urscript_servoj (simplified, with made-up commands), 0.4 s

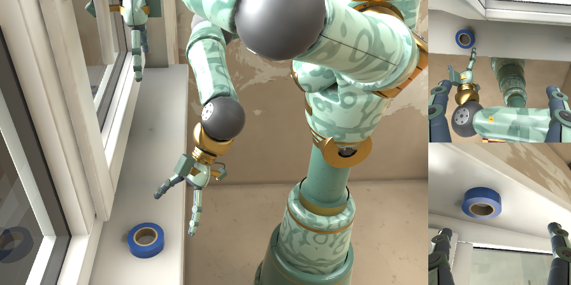R joints 84 -19 -102 78 51 -65 -17, 350 251 74, 47 34 -81, -59 81 0, 83, tips 0 -50 96, 0 50 97. L joints 124 39 -103 93 -64 97 -37, 391 136 287, 0 0 -100, 0 -100 0, 83, tips 0 50 96, 0 -49 97. Torso joints 564. Camera 302 693 547, -3 -80 -60, -100 4 0
right: servoj([1.4712, -0.3229, -1.7849, 1.3654, 0.8848, -1.1272, -0.2963])
right: rq_move(0)
right: set_thumb([0.000, -0.050, 0.096])
right: set_index([0.000, 0.050, 0.097])
left: servoj([2.1612, 0.6773, -1.7923, 1.6303, -1.1237, 1.6924, -0.6400])
left: rq_move(0)
left: set_thumb([0.000, 0.050, 0.096])
left: set_index([0.000, -0.049, 0.097])
set_torso([0.564])

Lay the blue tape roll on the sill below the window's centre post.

right: servoj([1.5231, -0.3386, -1.7464, 1.5131, 0.8923, -1.2457, -0.1873])
left: servoj([2.1612, 0.6756, -1.7920, 1.6267, -1.1234, 1.6936, -0.6417])
